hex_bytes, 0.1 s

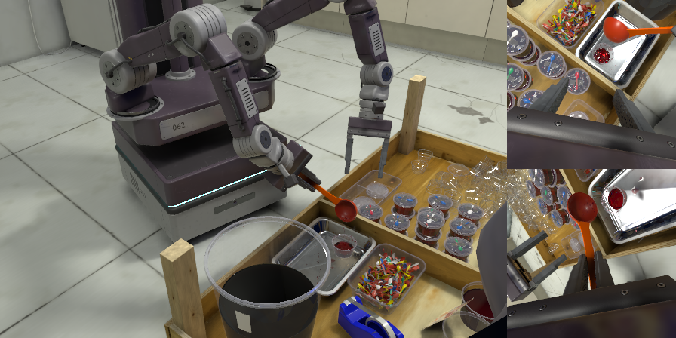R 127 676 961, 56 72 41, -64 69 -35, 13. L 276 700 1046, -13 89 -43, -96 0 29, 77. Camera 903, -2 55 84, 100 3 0

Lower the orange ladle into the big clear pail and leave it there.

8117C47147D47EB72CFFF8008008008008008004D4
